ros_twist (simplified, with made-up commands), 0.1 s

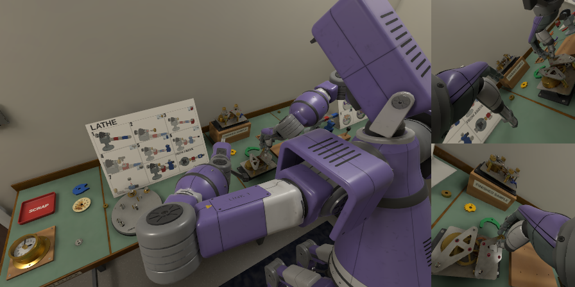R 427 -2 76, 0 1 -100, 97 -24 0, 9, tips 15 34 124, 24 59 125, 6 58 124, -10 43 56. L 419 216 120, 42 -19 -89, -74 49 -45, 96, tips 15 12 123, 24 -105 124, 6 -106 125, -10 -40 66. Base. Camera -74 507 713, 66 -34 -67, -46 -89 0

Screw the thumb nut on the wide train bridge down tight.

right_twist: {linear: {x: -0.006, y: 0.008, z: 0.000}, angular: {x: 0.00, y: 0.00, z: -1.83}}
right_gripper: {position: 0.000}
right_thumb: {thumb_x: 0.000, thumb_y: 0.000, thumb_z: 0.000}
right_index: {index_x: 0.000, index_y: 0.000, index_z: 0.000}
right_middle: {middle_x: 0.000, middle_y: 0.000, middle_z: 0.000}
right_ring: {ring_x: 0.000, ring_y: 0.000, ring_z: 0.000}
left_twist: {linear: {x: 0.000, y: 0.000, z: 0.000}, angular: {x: 0.00, y: 0.00, z: 0.00}}
left_gripper: {position: 0.096}
left_thumb: {thumb_x: 0.000, thumb_y: 0.000, thumb_z: 0.000}
left_index: {index_x: 0.000, index_y: 0.000, index_z: 0.000}
left_middle: {middle_x: 0.000, middle_y: 0.000, middle_z: 0.000}
left_ring: {ring_x: 0.000, ring_y: 0.000, ring_z: 0.000}
cmd_vel: {linear: {x: 0.000, y: 0.000}, angular: {z: 0.00}}
